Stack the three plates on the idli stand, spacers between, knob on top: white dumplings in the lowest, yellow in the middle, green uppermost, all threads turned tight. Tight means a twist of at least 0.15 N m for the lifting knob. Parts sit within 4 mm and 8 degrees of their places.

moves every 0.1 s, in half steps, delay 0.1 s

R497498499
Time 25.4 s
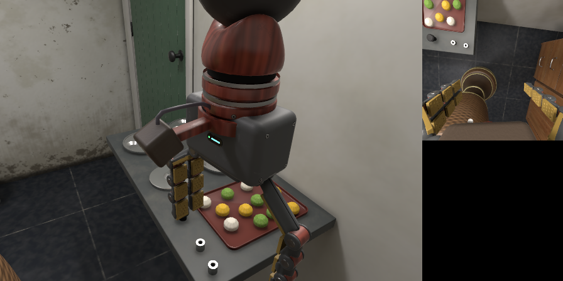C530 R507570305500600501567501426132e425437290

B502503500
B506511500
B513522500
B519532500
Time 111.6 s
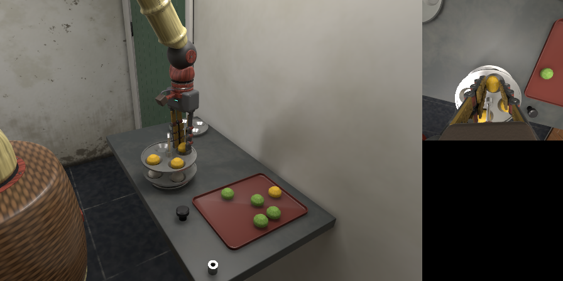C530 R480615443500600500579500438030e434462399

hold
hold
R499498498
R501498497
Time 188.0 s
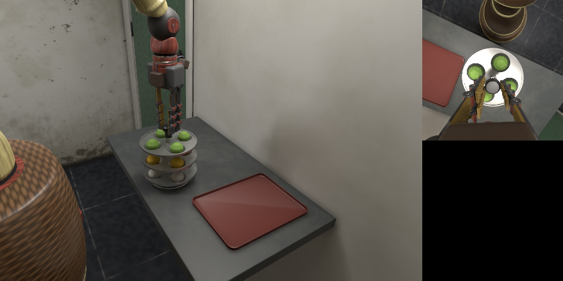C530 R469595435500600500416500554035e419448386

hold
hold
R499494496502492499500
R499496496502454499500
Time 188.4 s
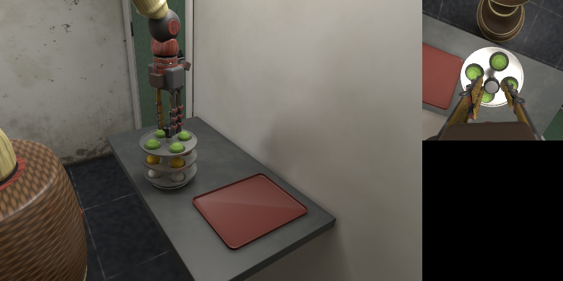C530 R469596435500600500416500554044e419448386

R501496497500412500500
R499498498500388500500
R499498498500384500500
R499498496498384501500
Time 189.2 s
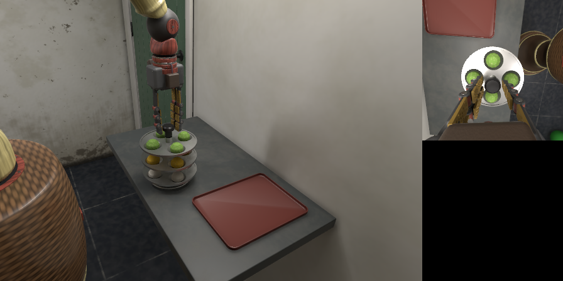C530 R469596435500600500429500430044e419448386

R499498496500382500500
R499496498500382500500
R501496497498384501500
R501496497498384501500
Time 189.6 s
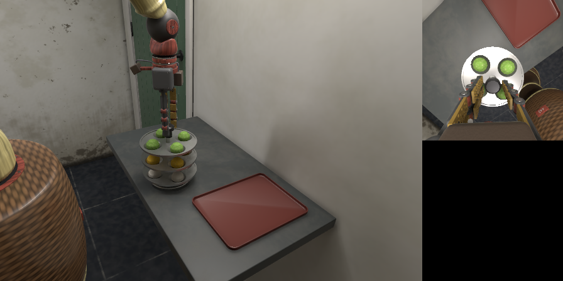C530 R469596435500600500505500400044e419448386

R501498497500384500500
R501498497501384502500
R499498496501384502500
R501496497500384500500
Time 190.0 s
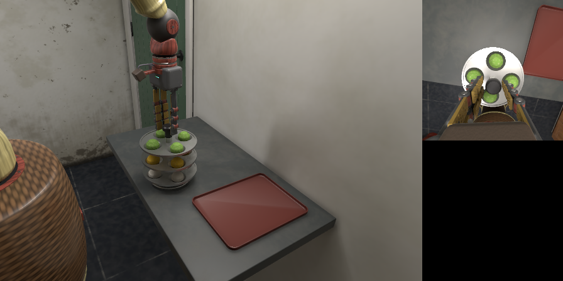C530 R469596435500600500584500445044e419448386

R499496498500384500500
R499496498500384500500
R498498497500384500500
R499498496500384500500
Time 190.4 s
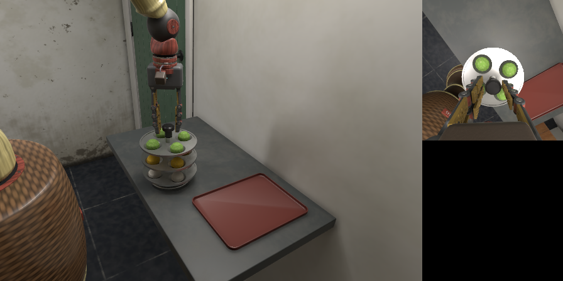C530 R469596435500600500597500526044e419448386

R501498497500384500500
R501498497500384500500
R499496498500384500500
R499496498500384500500
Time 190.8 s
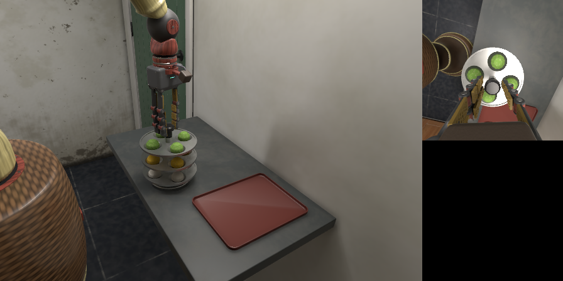C530 R469596435500600500546500589044e419448386

R501496497500384500500
R499498496500384500500
R501498497500392500500
R501498497500430500500
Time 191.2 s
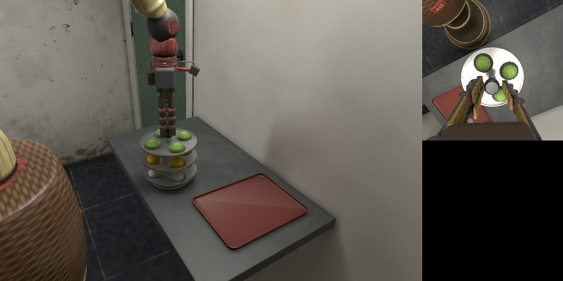C530 R469596435500600500465500594044e419448386

R501496497500472500500
hold
R501496497500500500482
hold
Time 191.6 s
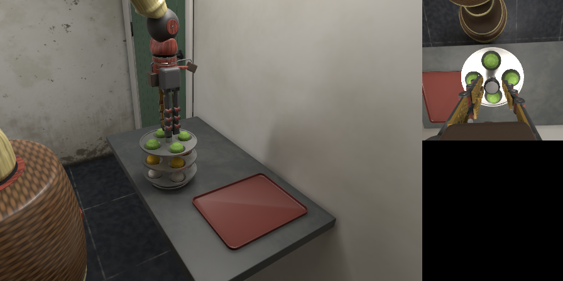C530 R469596435500600500446500584044e419448386

R499498498
hold
hold
hold
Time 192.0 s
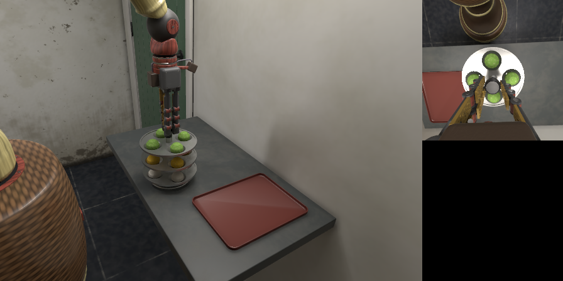C530 R469596435500600500446500584034e419448386

R497498499
hold
R497498499501502502490
hold
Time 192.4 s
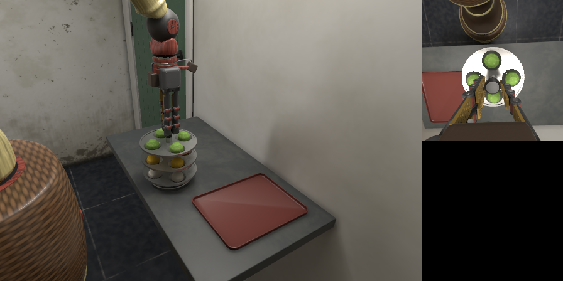C530 R469596435500600500446500584033e419448386

hold
hold
hold
hold
hold
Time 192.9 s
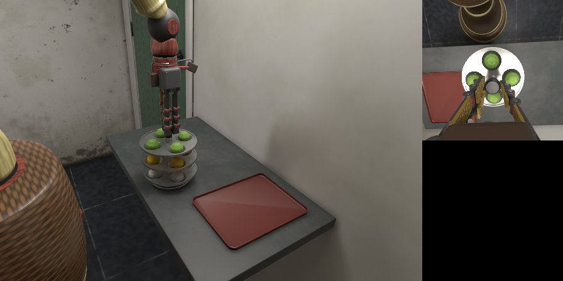C530 R469596435500600500446500584033e419448386

hold
hold
R497498499500546500500
R497498499500592500500
R497498499502614499500
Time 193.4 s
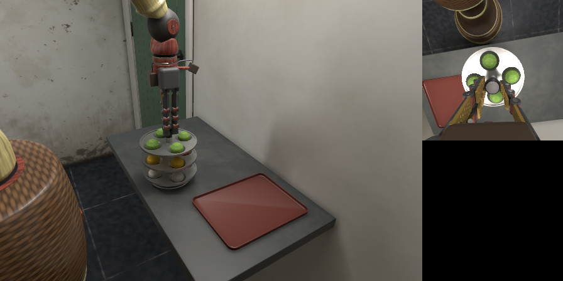C530 R469596435500600500475500597033e419448386

R497498499502618499500
R497498499502618499500
R497498499502618499500
R497498499502618499500
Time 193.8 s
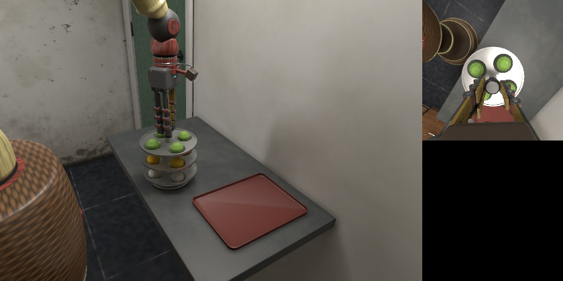C530 R469596435500600500555500584033e419448386

R497498499502618499500
R497498499502618499500
R497498499502618499500
R497498499501618497500
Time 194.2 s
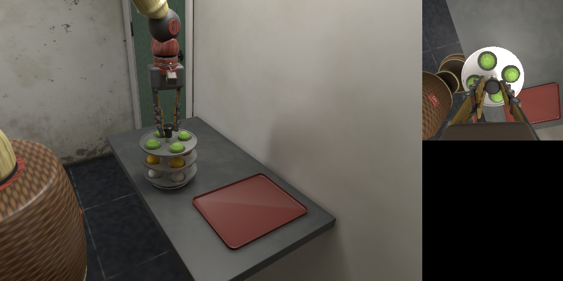C530 R469596435499600500597501526033e420448386

R497498499501618497500
R497498499501618497500
R497498499501618497500
R497498499501618497500
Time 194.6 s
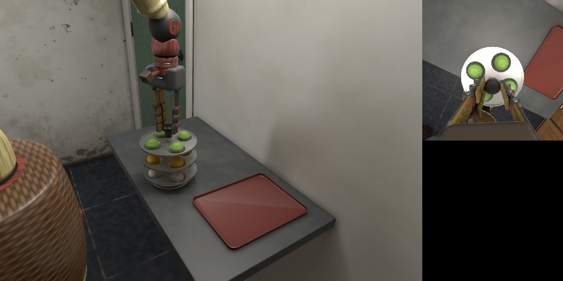C530 R469596435499600500578501437033e420448386

R497496499499618498500
R497496499499618498500
R497496499499618498500
R497496499499618498500
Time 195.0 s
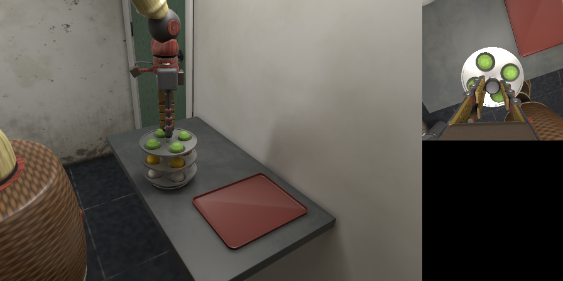C530 R469596435499600501505501400033e419448386

R497496499499618498500
R497496499499618498500
R497496499500616500500
R497496499500616500500
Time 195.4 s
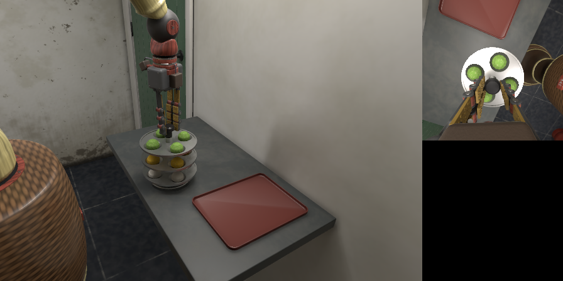C530 R469596435500600501429500429033e419448386

R497496499500618500500
R497496499500618500500
R497496499500618500500
R497496499500618500500
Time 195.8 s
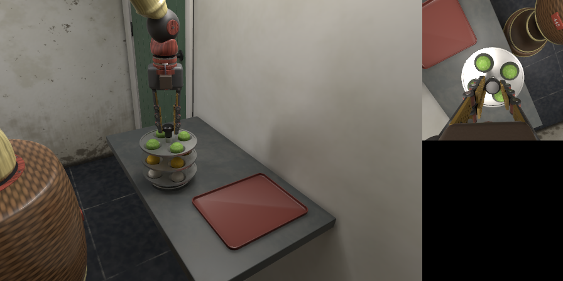C530 R469596435500600500400500505033e419448386

R497496499500610500511
R497496499500572500500
R497496499500530500500
hold
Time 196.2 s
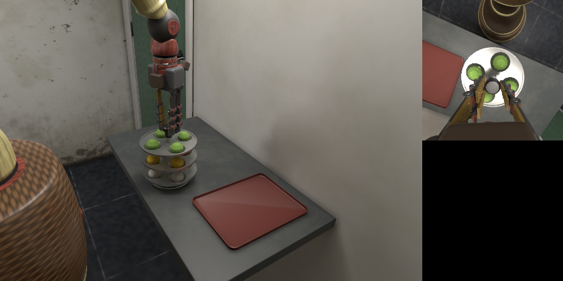C530 R469596435500600500416500555038e419448386

hold
hold
R501498497500492500500
R501496497500454500500
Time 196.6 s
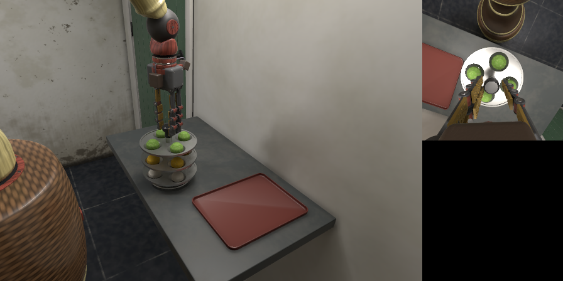C530 R469596435500600500416500554044e419448386

R501496497500412500500
R499496496501388502500
R499498496501384502500
R501498497500384500500
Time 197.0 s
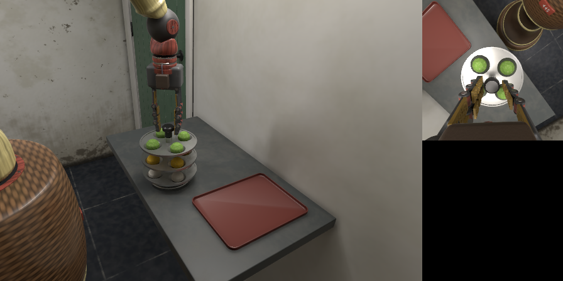C530 R469596435500600500400500495044e419448386

R501498497500384500500
R499496498500384500500
R499496496500384500500
R499496496498384501500
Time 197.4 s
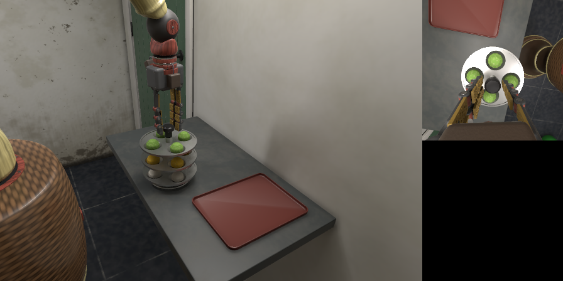C530 R469596435500600500437500423044e419448386

R501498497498384501500
R502498499501384502500
R501498497501384502500
R499496496500384500500
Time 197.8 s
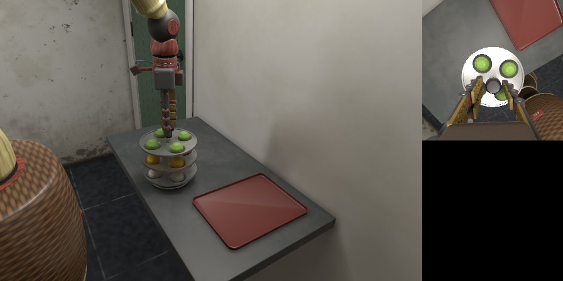C530 R469596435500600500525500403044e419448386

R498496497500384500500
R499496498500384500500
R501498497500384500500
R501498497500382500500
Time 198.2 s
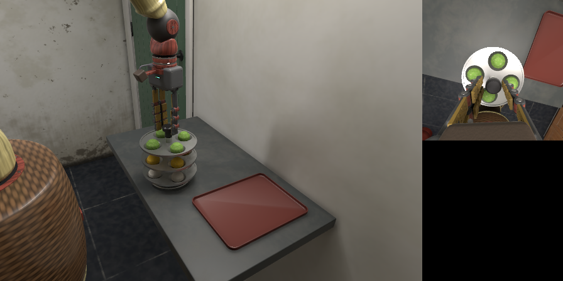C530 R469596435500600500584500445044e419448386

R501498497500382500500
R499496498500384500500
R499496498500384500500
R499496496498384501500
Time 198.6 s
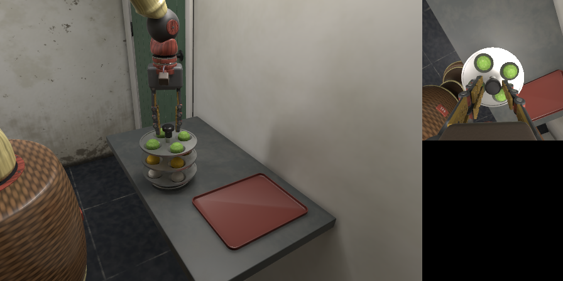C530 R469596435500600500593500536044e419448386

R499498496498384501500
R501498497500384500500
R501498497501384502500
R501496497501384502500
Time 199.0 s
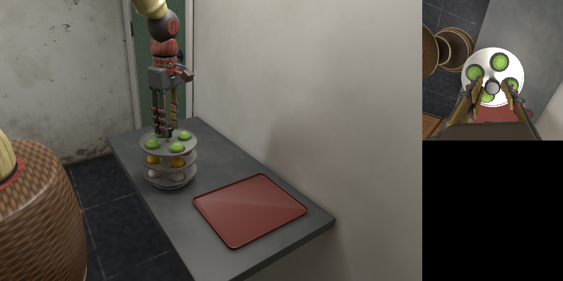C530 R469596435500600500536500593044e419448386

R499496498500384500500
R499496498500384500500
R498496497500392500500
R501498497500430500500
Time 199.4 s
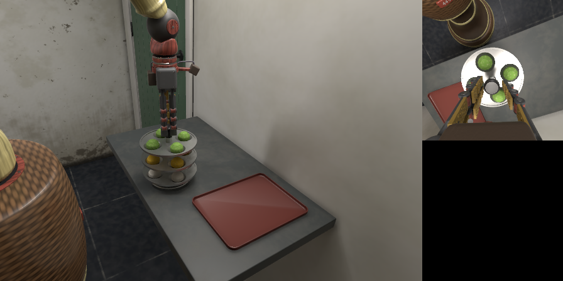C530 R469596435500600500457500590044e419448386

hold
hold
R501496497501500502482
hold
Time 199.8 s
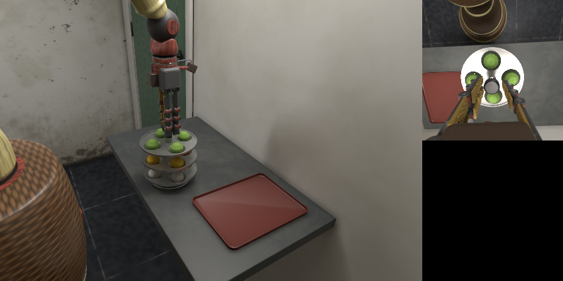C530 R469596435500600500446500584044e419448386

R499498496
hold
hold
hold
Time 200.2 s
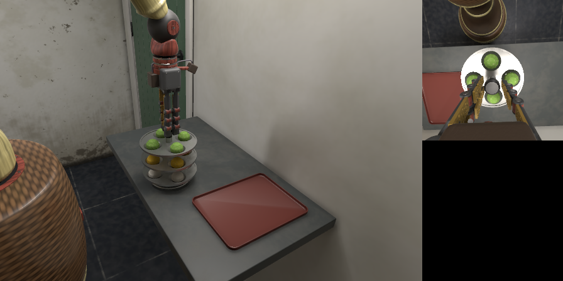C530 R469596435499600500446500584035e420448386

hold
hold
hold
R499496498500500500490
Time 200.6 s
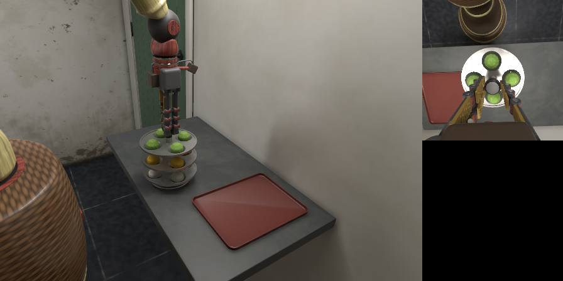C530 R469596435499600500446500584033e420448386

hold
hold
hold
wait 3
R498496501502546499500
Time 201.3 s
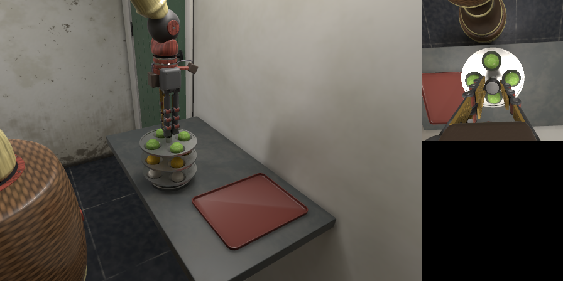C530 R469596435499600500446500584033e420448386

R498496501501594497500
R499496498499616498500
R499496498500616500500
R499496498500618500500
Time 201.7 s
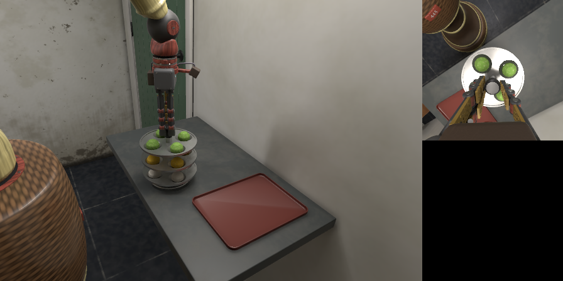C530 R469596435500600500516500599033e419448386

R499496498500616500500
R499496498500616500500
R499496498499616498500
R499496498499616498500
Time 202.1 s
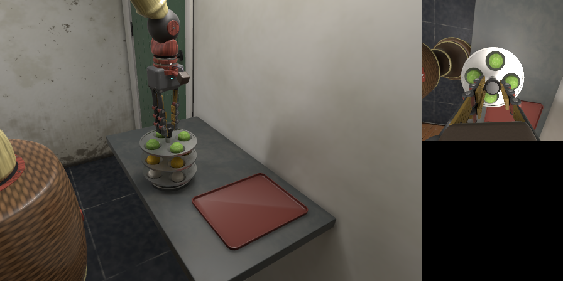C530 R469596435500600500578500562033e420448386

R499496498500616500500
R498496497502618499500
R498496497502618499500
R496496498502616499500
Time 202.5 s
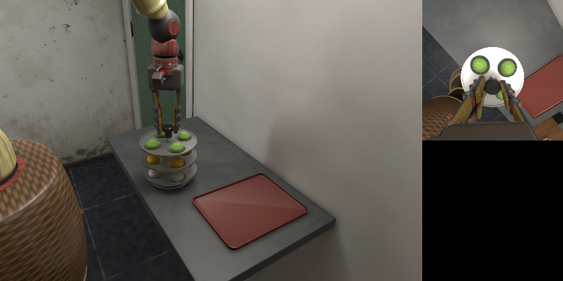C530 R469596435499600500596501473033e420448386

R496496498501616497500
R496496498499616498500
R496496498500616500500
R496496498500616500500
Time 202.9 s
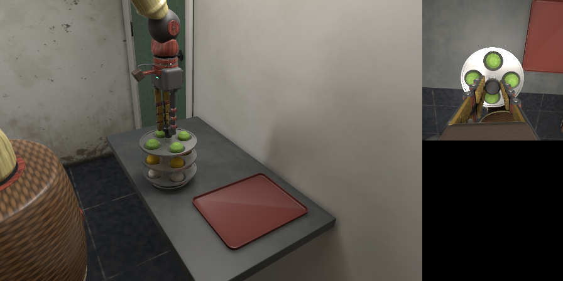C530 R469596435499600500554500416033e420448386

R496496498499616498500
R497494499499618498500
R497494499499618498500
R497494499500616500500
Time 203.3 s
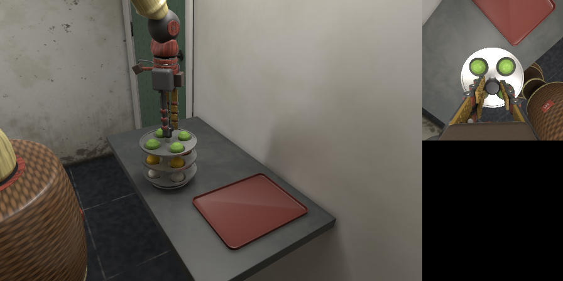C530 R469596435500600500463500407033e419448386

R497494499500616500500
R497494499500616500500
R496494501500616500500
R498494501500616500500
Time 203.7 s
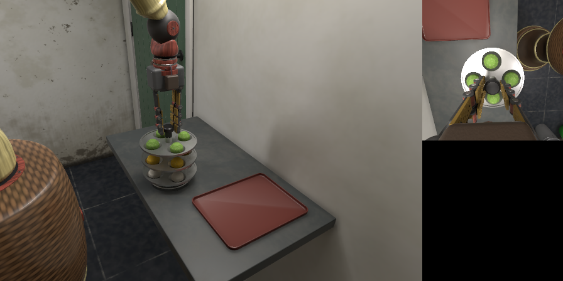C530 R469596435500600500411500455033e419448386

R498494501500616500500
R498494501500616500500
R498494501500610500511
R498494501500570500500
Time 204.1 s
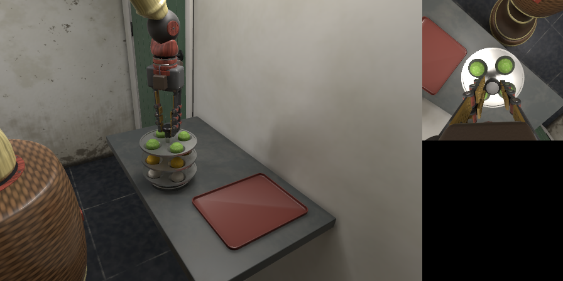C530 R469597435500600500406500535033e419448386

R498494501500528500500
hold
hold
hold
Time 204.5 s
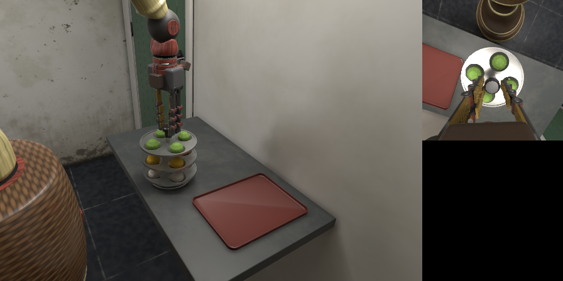C530 R469596435500600500416500555045e419448386

R499498496500492500500
R499498496500454500500
R501496497500410500500
R501496497500388500500
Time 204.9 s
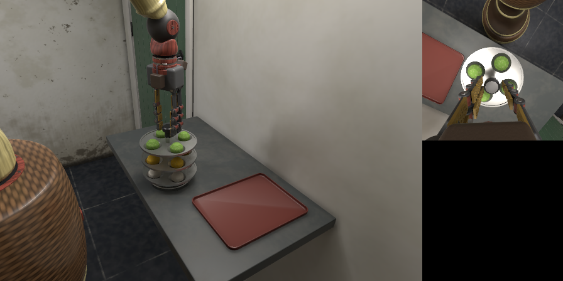C530 R469596435500600500403500526044e419448386

R501496497500384500500
R499498496500384500500
R501498497501384502500
R501498497499384503500
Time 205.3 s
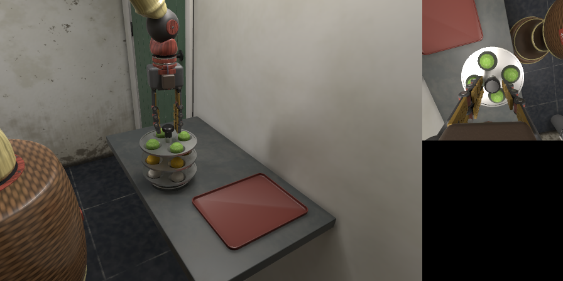C530 R469596435500600500416500446044e419448386

R501496497500384500500
R498496497500384500500
R498496497500384500500
R501498497500384500500
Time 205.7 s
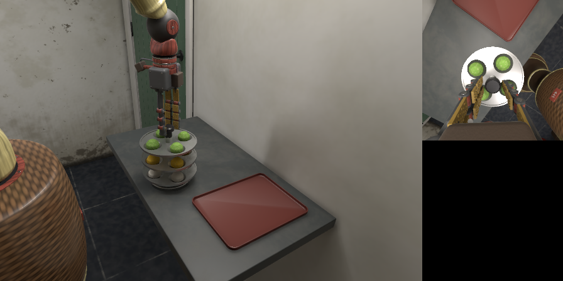C530 R469596435500600500484500401044e419448386

R501498497500384500500
R501498497498384501500
R501496497498384501500
R501496497501384502500
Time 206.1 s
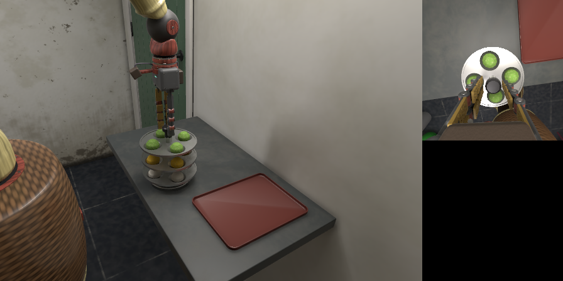C530 R469596435500600500563500422044e419448386

R499496496501384502500
R499498496500384500500
R499498498500384500500
R499498498500384500500
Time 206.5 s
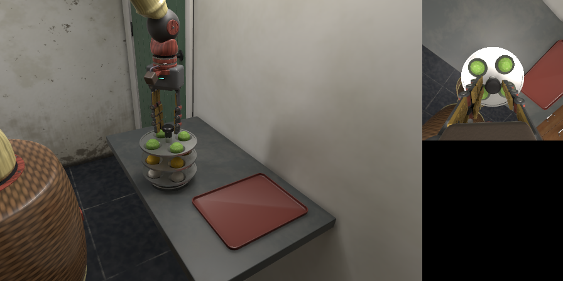C530 R469596435500600500600500494044e419448386

R501496497500384500500
R501496497500382500500
R501496497500382500500
R499498498500384500500
